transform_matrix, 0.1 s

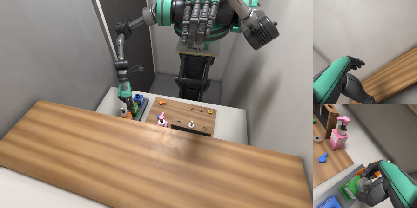R 479 -318 144, -1 -1 -100, 94 35 -2, 39, tips 15 20 124, 24 74 125, 6 73 125, -10 42 56, -22 42 51. L 582 2 624, 50 0 -87, -87 0 -50, 96, tips 15 12 123, 21 -106 124, 4 -106 125, -13 -107 122, -28 -104 102. Base. Camera 980 46 855, -57 -23 -78, -28 96 -8
right matrix: -0.353 0.936 -0.015 0.479 0.936 0.353 -0.009 -0.318 -0.003 -0.017 -1.000 0.144; gripper: 0.039; thumb: 0.015 0.020 0.124; index: 0.024 0.074 0.125; middle: 0.006 0.073 0.125; ring: -0.010 0.042 0.056; little: -0.022 0.042 0.051
left matrix: 0.004 -0.869 0.495 0.582 -1.000 -0.004 0.001 0.002 0.001 -0.495 -0.869 0.624; gripper: 0.096; thumb: 0.015 0.012 0.123; index: 0.021 -0.106 0.124; middle: 0.004 -0.106 0.125; ring: -0.013 -0.107 0.122; little: -0.028 -0.104 0.102
base: 0.000 0.000 0.000

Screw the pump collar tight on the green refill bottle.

right matrix: -0.697 0.717 -0.009 0.481 0.717 0.697 -0.005 -0.319 0.003 -0.010 -1.000 0.144; gripper: 0.041; thumb: 0.015 0.019 0.124; middle: 0.006 0.075 0.125; ring: -0.010 0.040 0.062; little: -0.021 0.040 0.056
